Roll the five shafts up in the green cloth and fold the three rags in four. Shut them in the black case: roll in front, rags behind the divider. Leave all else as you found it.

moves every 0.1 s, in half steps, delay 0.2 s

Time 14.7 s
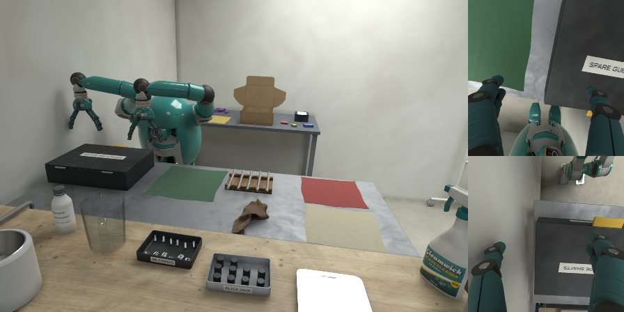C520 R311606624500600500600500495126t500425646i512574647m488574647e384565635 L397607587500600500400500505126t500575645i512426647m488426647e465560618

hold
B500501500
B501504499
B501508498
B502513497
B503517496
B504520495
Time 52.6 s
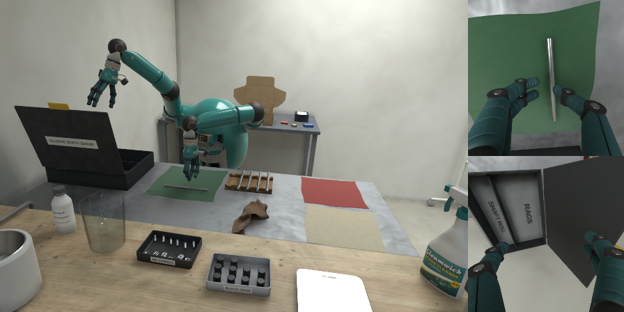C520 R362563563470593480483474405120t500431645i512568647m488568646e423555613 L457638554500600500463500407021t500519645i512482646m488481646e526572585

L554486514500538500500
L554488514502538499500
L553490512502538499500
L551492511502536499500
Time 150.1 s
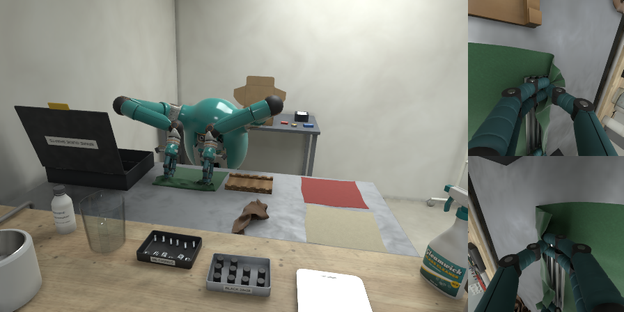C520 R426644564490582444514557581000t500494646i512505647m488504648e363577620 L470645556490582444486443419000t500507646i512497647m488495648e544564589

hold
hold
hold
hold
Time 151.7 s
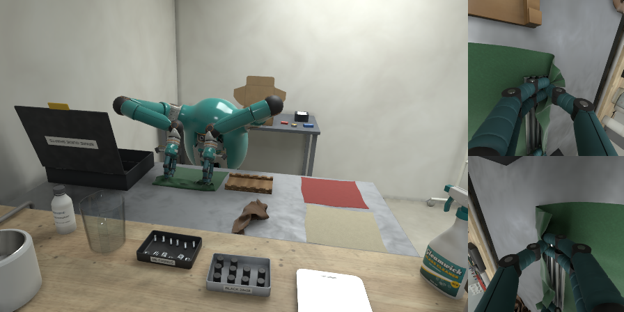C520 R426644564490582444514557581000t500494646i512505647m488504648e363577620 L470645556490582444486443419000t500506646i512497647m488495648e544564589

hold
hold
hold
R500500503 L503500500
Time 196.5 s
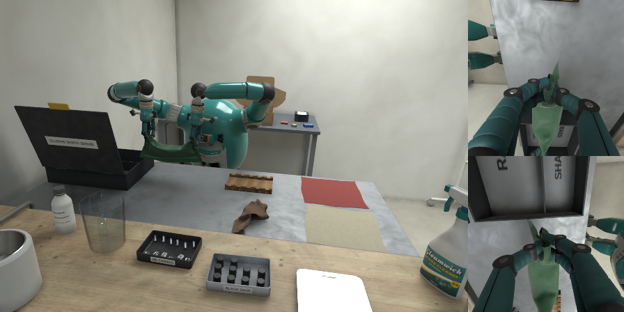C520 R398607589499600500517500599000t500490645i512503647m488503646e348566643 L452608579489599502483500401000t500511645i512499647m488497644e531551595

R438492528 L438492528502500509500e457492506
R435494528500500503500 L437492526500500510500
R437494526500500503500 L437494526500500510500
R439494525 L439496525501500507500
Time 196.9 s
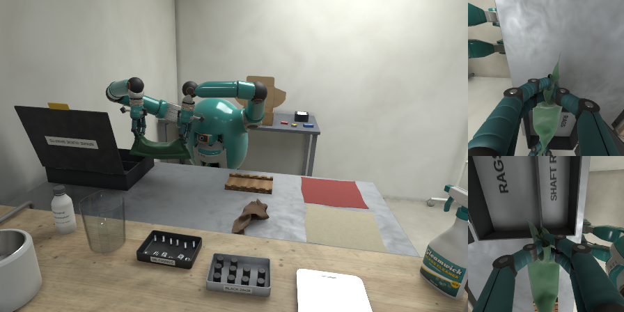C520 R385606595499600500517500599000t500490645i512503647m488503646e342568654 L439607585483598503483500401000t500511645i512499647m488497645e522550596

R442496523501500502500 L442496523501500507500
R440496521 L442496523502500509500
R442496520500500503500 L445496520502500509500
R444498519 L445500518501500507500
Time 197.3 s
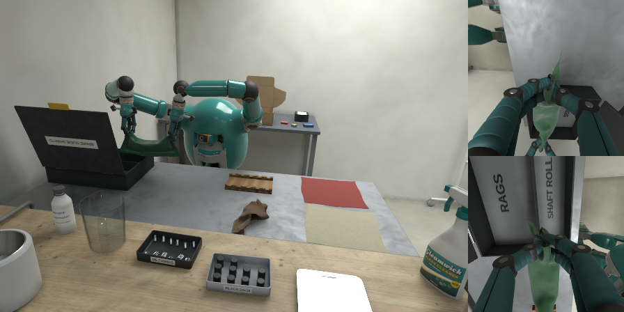C520 R371606600497600501517500599000t500490645i512503647m488503646e338571663 L425606591477597504483500401000t500511645i512499647m488497645e512551597

R444500519 L444500516501500507500
R442500517501500502500 L442500517501500507500
R441500516 L442500517502500509500
R440500517500500503500 L441502518500500510500
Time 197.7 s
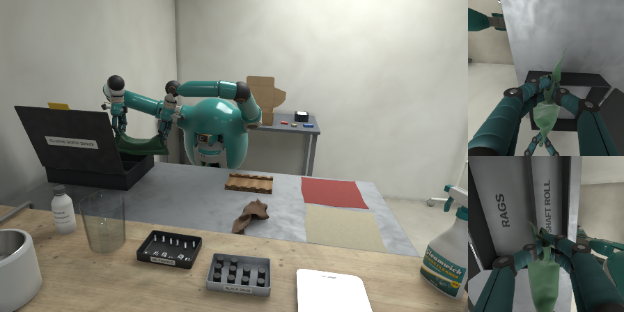C520 R359606604496600501517500599000t500490645i512503647m488503646e336573670 L413607594473596505483500401000t500511645i512499647m488497645e503553598

R442500517 L442502517499500508500
R445502518 L444500516501500507500
R444502516500500503500 L447500516501500507500
R448502515 L448502515501500507500
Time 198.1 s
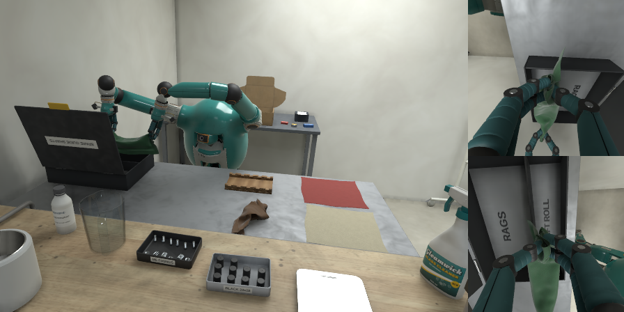C520 R346607608495600501517500599000t500490645i512503647m488503646e335575676 L400608598467594506483500401000t500511645i512499647m488497645e493556601

R451500513 L451502513501500507500
R454500513 L456502512501500507500
R459500512 L459502512501500507500
R465500510500500503500 L463500511
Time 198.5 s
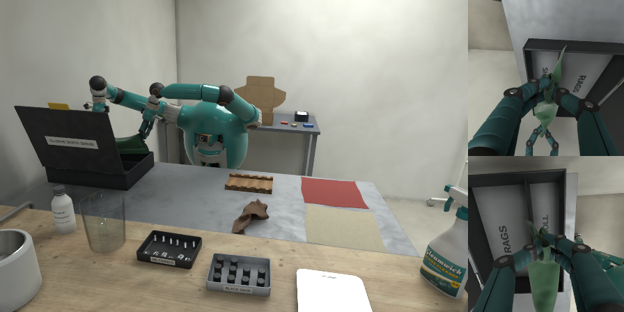C520 R335608611494600501517500599000t500490645i512503647m488503646e334576680 L389609601463593507483500402000t500511645i512499647m488497645e484559604

R469500509 L471500508501500504500
R482498506 L484498505
hold
hold
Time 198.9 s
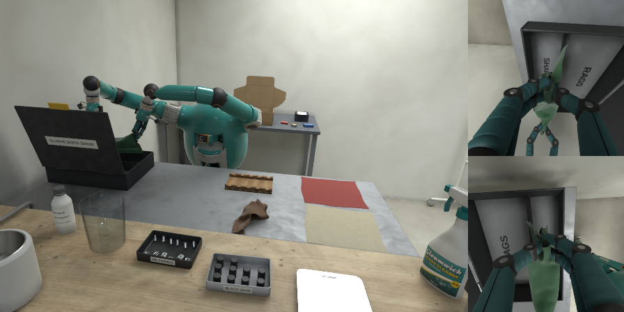C520 R327609613493600501517500599000t500490645i512503647m488503646e334577682 L381610603460592508483501402000t500511645i512499647m488497645e479562607

hold
R500498500
hold
hold
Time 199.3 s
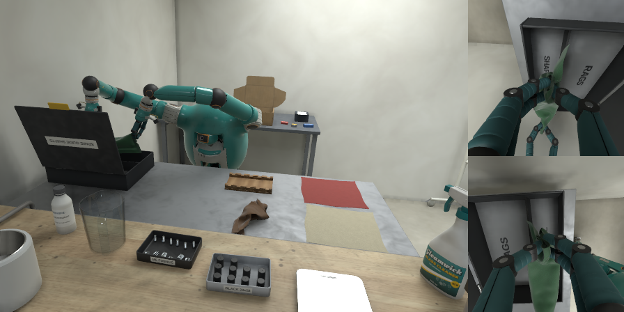C520 R327609613493600501517500599000t500490645i512503647m488503646e334577682 L381610603460591507483500402000t500511645i512499647m488497645e479561607

hold
hold
hold
hold
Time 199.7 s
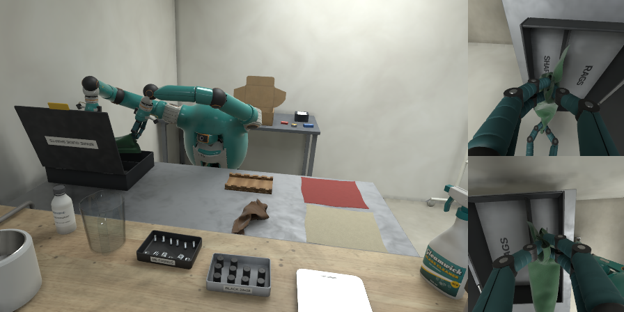C520 R327609613493600501517500599000t500490645i512503647m488503646e334577682 L381610603460591507483500402000t500511645i512499647m488497645e479561607

hold
hold
hold
hold
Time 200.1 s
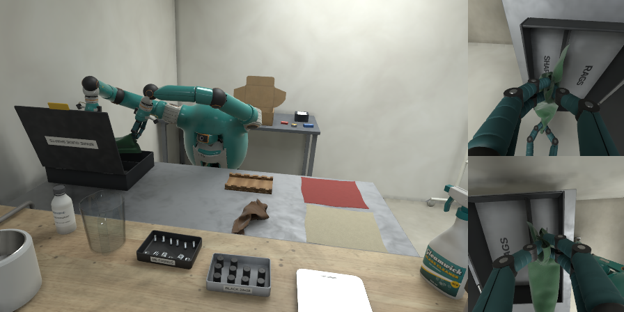C520 R327609613493600501517500599000t500490645i512503647m488503646e334577682 L381610603460591507483500402000t500511645i512499647m488497645e479561607

hold
hold
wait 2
R501504504 L501506504
R502514509 L500514510499500498500
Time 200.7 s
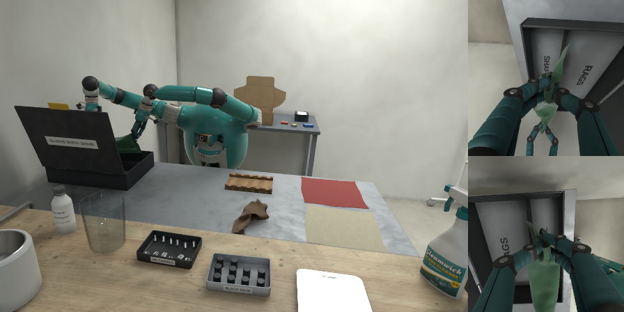C520 R327609613493600501517500599000t500490645i512503647m488503646e334577682 L381610603460591507483500402000t500511645i512499647m488497645e479561607

R500520510 L500522510
R499522511 L500524510499500498500
R499526508 L499526506
R500526503 L498524504499500498500
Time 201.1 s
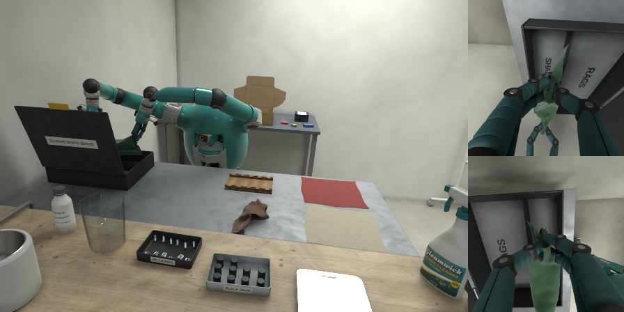C520 R327613615493600501517500599000t500490645i512503647m488503646e334577685 L381614605461592507483500402000t500511645i512499647m488497645e479562606

R498526501 L498526501500500497500
R498526501 L500526503
R498524501 L501524502
R500520503 L501520502
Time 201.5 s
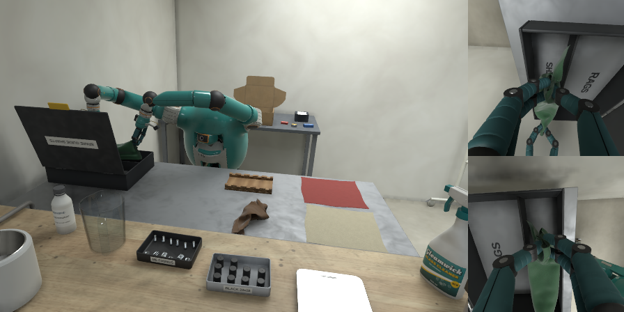C520 R326620615493600501517500599000t500490645i512503647m488503646e334578687 L380621606463593507483500402000t500511645i512499647m488497645e477565606

R502516506 L501518504e498498501
R503514508 L502516509
R502512509e499506508 L503510510
R502508509e498510507 L503508508
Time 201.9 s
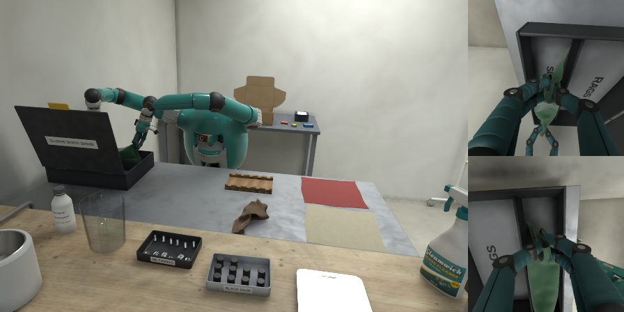C520 R326624616493600501517500599000t500490645i512503647m488503646e334578689 L380625607463593507483500402000t500511645i512499647m488497645e477565606

R502502506
L501500502
hold
hold
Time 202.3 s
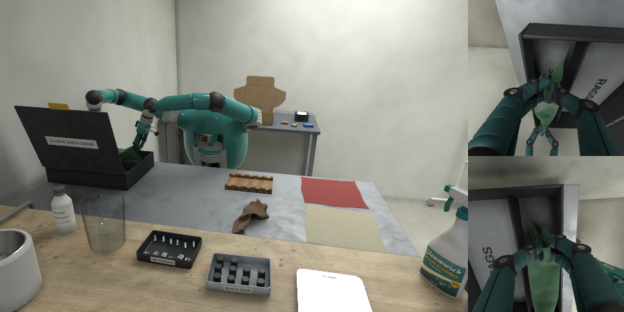C520 R327626617493600501517500599000t500490645i512503647m488503646e334579690 L381627608463593507483500402000t500511645i512499647m488497645e477566605

hold
hold
hold
hold
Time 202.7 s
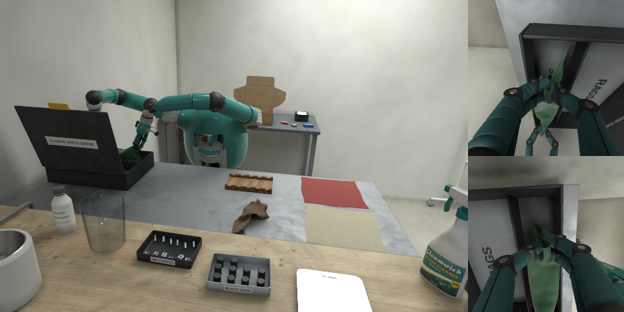C520 R327626617493600501517500599000t500490645i512503647m488503646e334579690 L381627608463593507483500402000t500511645i512499647m488497645e477566605

hold
hold
hold
hold
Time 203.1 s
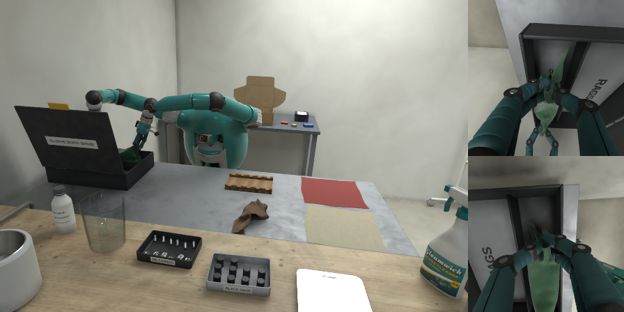C520 R327626617493600501517500599000t500490645i512503647m488503646e334579690 L381627608463593507483500402000t500511645i512499647m488497645e477566605

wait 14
R502502499 L502502499
R500508497 L500508497499500498500
R499512496 L500512497
R499512496 L501512494
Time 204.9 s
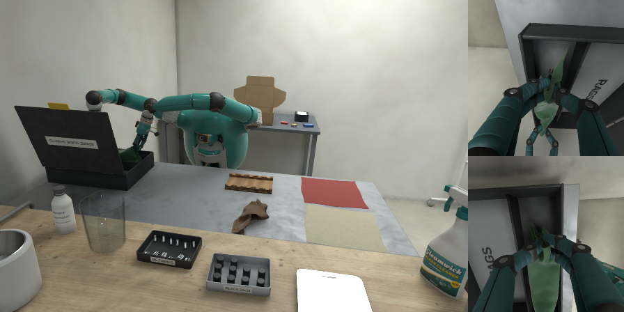C520 R327627617493600501517500599000t500490645i512503647m488503646e334579690 L381628607463593507483500402000t500511645i512499647m488497645e477566605

R499510493 L501510492
R500508490 L500508490
R499508488 L499508488
R499508488 L499508488499500498500
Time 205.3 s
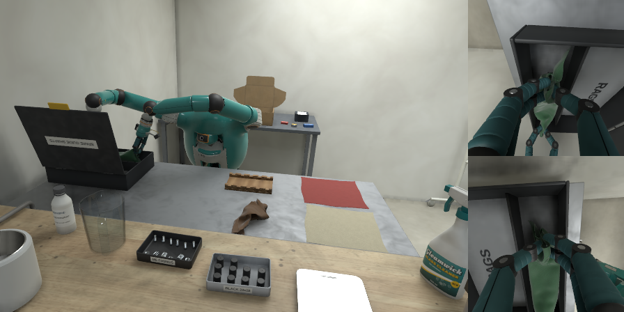C520 R326630615493600501517500599000t500490645i512503647m488503646e334579689 L380631606463593507483500402000t500511645i512499647m488497645e477568605

R499508488 L500508490
R500508490 L499510493499500498500
R499510493 L499512493499500498500
R499512496 L499512493500500497500
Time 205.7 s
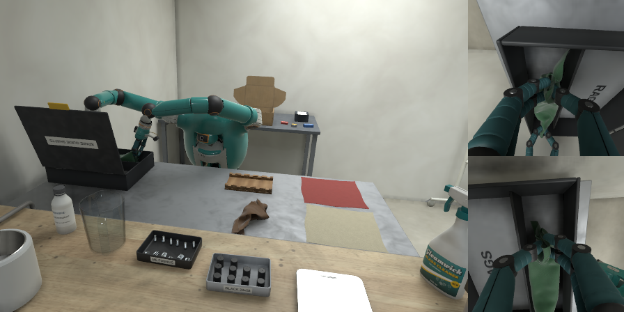C520 R326633613493600501517500599000t500490645i512503647m488503646e334579687 L380634604465593506483500402000t500511645i512499647m488497645e475570605

R499512496 L501510494
R502510496t500517491 L500510497
hold
R500500500
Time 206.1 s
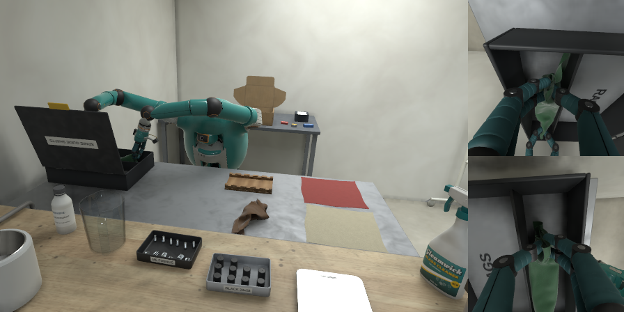C520 R326636612493600501517500599000t500490645i512503647m488503646e334579686 L380636602466594506483500402000t500511645i512499647m488497645e474572605

hold
hold
hold
R500504500 L502502499
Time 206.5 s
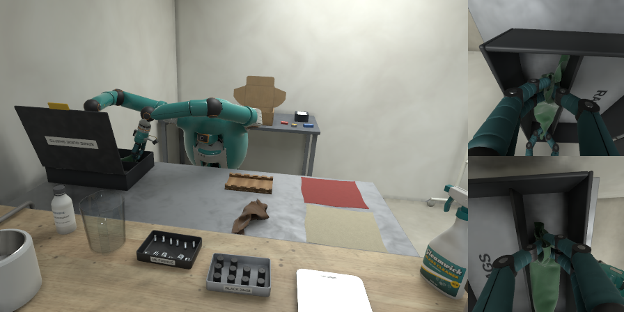C520 R325636612493600501517500599000t500490645i512503647m488503646e334579686 L380637602466594506483500402000t500511645i512499647m488497645e474573605

R500510500 L502508499
R499512498 L502512499
R499514498 L502514499
R499514498 L502514499
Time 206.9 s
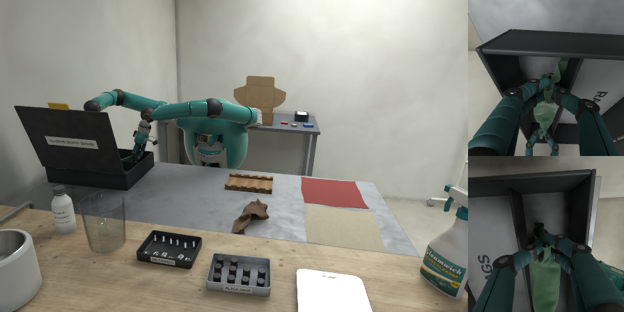C520 R325637612493600501517500599000t500490645i512504647m488503646e334579686 L380638602466594506483500402000t500511645i512499647m488497645e474573605

R499510498 L502510499
L502506499499500498500
R500502500
hold
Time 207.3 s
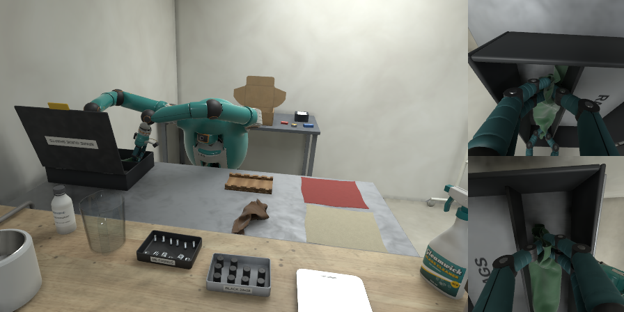C520 R325640611493600501517500599000t500490645i512504647m488503646e334579685 L380641602466594506483500402000t500511645i512499647m488497645e474574604

hold
hold
L499500498i500515492
R499498498t500509495i500494496m500496497 Lt500490495i500506495m500501498
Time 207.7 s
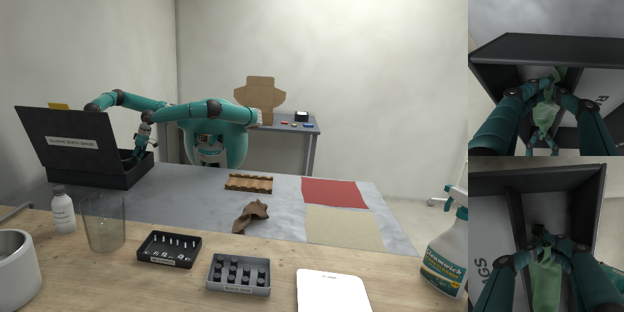C520 R325640611493600501517500599000t500490645i512504647m488503646e334579685 L380641602466594506483500402000t500511645i512499647m488497645e474574604

Rt500494499i500510499m500511500 L500498497t500505499i500488499m500487501
R500498497t500484501i500520500m500521501 L500496497t500515501i500482500m500478502
R500496497t500482502i500523501m500523501 L500496497t500518501i500477500m500478502
R498496497i500516501m500516501 L500496497t500513501i500482501m500486501
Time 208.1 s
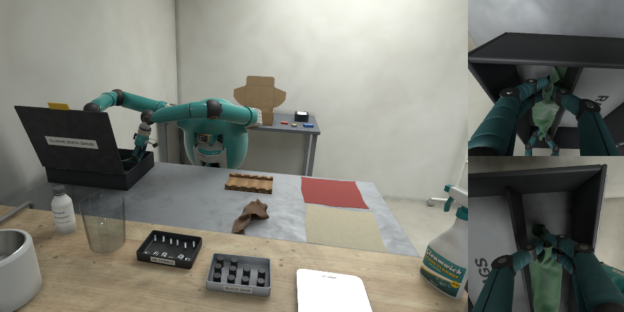C520 R325640611493600501517500599010t500484644i512511646m488511646e334579685 L380640601466594506483500402010t500515644i512491646m488487645e474575604

R498496497t500495500i500507500m500507500 L499496496i500490500m500494500
R500494497 L499494493t500506501
R500492497 L499492493t500507501
R499490498t500498500 L501490494
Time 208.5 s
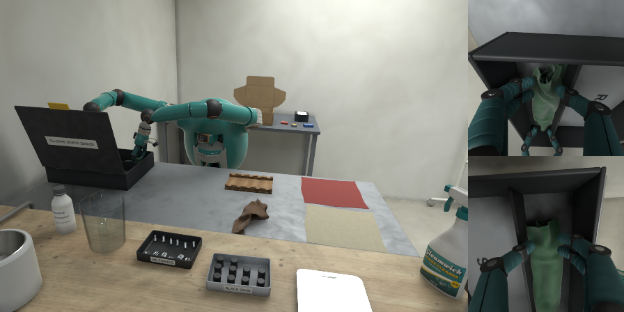C520 R325639611493600501517500599036t500473645i512526647m488526647e334579684 L380639601467594506483500402033t500524644i512474646m488473646e474574604

R499486498t500499500 L501488494t500508502
R499484498 L501486494
R499486498 L502484496t500507502
R499490498 L502486496
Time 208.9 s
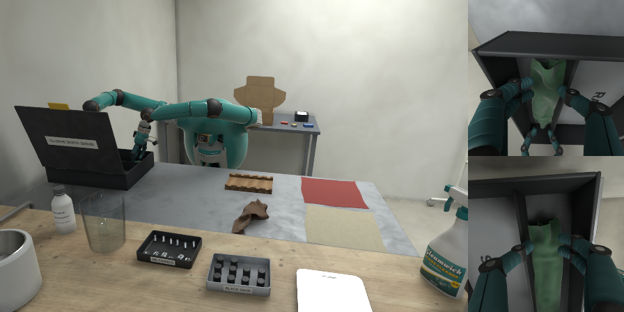C520 R325636610493600501517500599038t500472645i512526646m488526647e334579684 L380637601466594506483500402036t500527645i512474646m488473646e474573605

R500494500 Lt500505501
Lt500498499
Lt500496499
Lt500496499
